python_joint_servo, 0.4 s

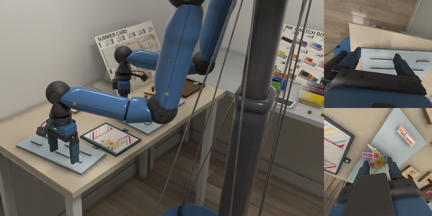R joints -22 2 97 0 -99 -11, 425 -79 60, 0 -1 -100, 54 -84 1, 54. L joints 20 1 100 0 -102 -124, 422 341 72, -1 0 -100, 97 -23 0, 94. Torso joints 766. Base. Camera -244 1160 810, 32 -82 -48, -92 -39 5
right.servo_j([-0.381, 0.040, 1.691, -0.007, -1.729, -0.190])
right.gripper.move(0.054)
left.servo_j([0.351, 0.026, 1.745, -0.002, -1.776, -2.158])
left.gripper.move(0.094)
torso.move(0.766)
base.move(0.000, 0.000, 0.000)

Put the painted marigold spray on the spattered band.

right.servo_j([-0.606, 0.134, 1.570, -0.003, -1.702, 0.024])
right.gripper.move(0.052)
